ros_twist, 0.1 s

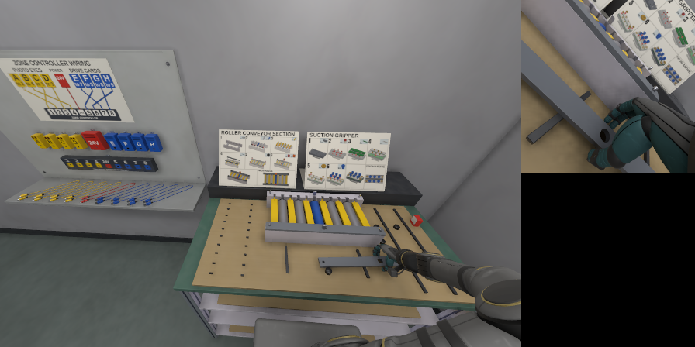R 390 -283 32, 0 0 -100, 100 3 0, 46, tips 13 12 105, 18 71 105, 3 70 105. Base. Camera 26 163 715, 80 5 -60, 6 -100 0

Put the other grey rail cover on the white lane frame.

twist: {linear: {x: 0.015, y: 0.002, z: 0.002}, angular: {x: 0.00, y: 0.00, z: 0.00}}
gripper: {position: 0.045}
thumb: {thumb_x: 0.000, thumb_y: 0.000, thumb_z: 0.000}
index: {index_x: 0.000, index_y: 0.013, index_z: -0.001}
middle: {middle_x: 0.001, middle_y: 0.023, middle_z: 0.002}
cmd_vel: {linear: {x: 0.000, y: 0.000}, angular: {z: 0.00}}
